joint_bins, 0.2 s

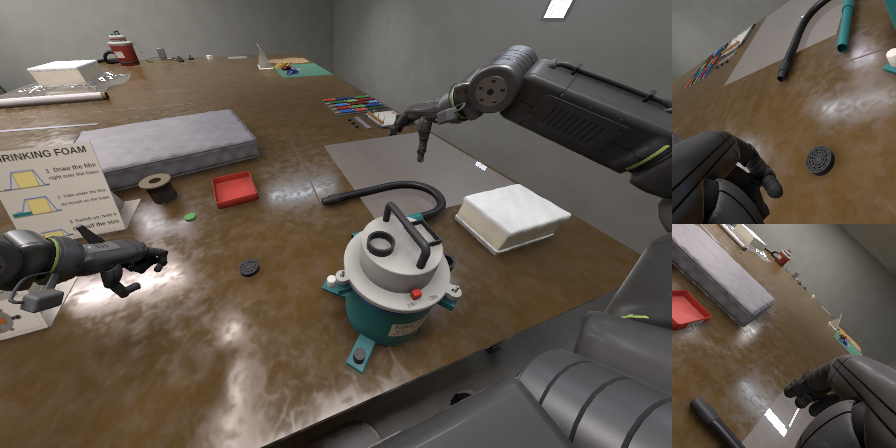R joints 139 75 -120 105 89 -54 21, 546 -345 353, 25 6 -97, 94 20 26, 81, tips 13 -10 103, 18 89 104, 3 90 105, -11 90 102, -24 88 86. L joints 113 72 -111 120 95 -49 2, 471 224 204, 2 -1 -100, -71 70 -2, 17, tips 14 -19 91, 14 -60 91, 5 -36 62, -8 -34 56, -18 -33 50. Torso joints 754. Base. Head -20 43. Camera 131 -28 569, 69 -24 -68, -33 -94 0

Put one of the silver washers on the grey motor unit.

128 128 128 128 128 128 128 255 128 128 128 128 128 128 128 128 128 128 128 128 128 128 128 120 147 128 117 125 129 116 52 128 128 128 128 128 128 128 128 128 128 128 128 128 128 128 128 128 128 128 128 128
